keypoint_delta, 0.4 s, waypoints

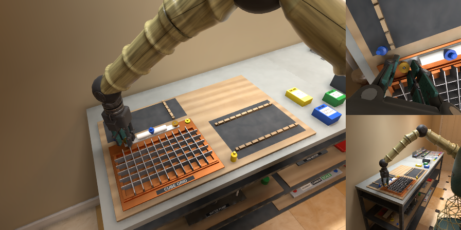R -232 579 511, 0 100 0, 97 0 -23, 30. Base. Camera 1490, -6 68 73, 100 9 0

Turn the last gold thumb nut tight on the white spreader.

R501499501508501458491501541 B500500500
